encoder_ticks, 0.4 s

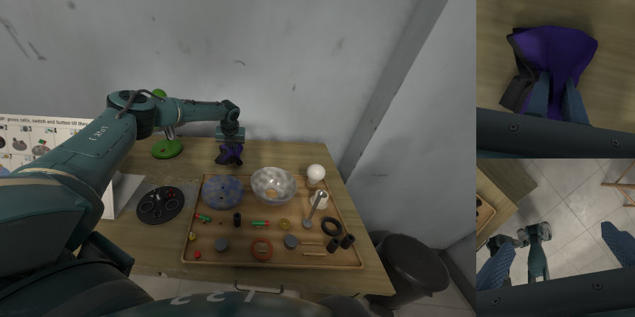R joints 119 72 -93 109 -74 110 -137, 381 -358 301, 1 0 -100, -8 -100 0, 110. L joints 88 37 -111 56 91 -60 44, 635 353 37, 23 9 -97, 37 -93 0, 16. Torso joints 321. Base. Head 28 40. Camera 105 40 509, 68 36 -64, 47 -88 0
3397,2873,994,3283,1209,3300,490,110,3054,2468,784,2685,3086,1363,2543,16,321,0,0,2048,2367,2504

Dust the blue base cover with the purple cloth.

3396,2873,994,3284,1208,3299,490,110,3168,2511,794,2765,3106,1255,2549,9,322,0,0,2048,2367,2504
